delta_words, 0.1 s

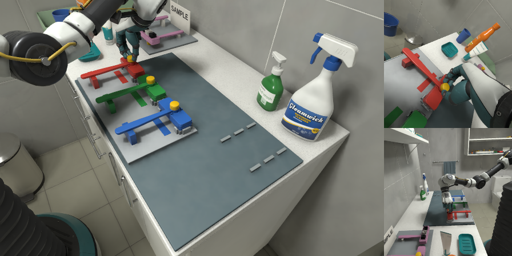R -182 398 711, 0 100 0, -75 0 66, 16, tips 15 31 123, 24 63 125, 6 63 124, -10 40 61, -21 40 55. Base. Camera 485, 3 71 70, 100 -4 0

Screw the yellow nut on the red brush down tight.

R left 1 down 3 cw 23 close 14t502517494i498492498m499493497r500501497l500501499 B500500500
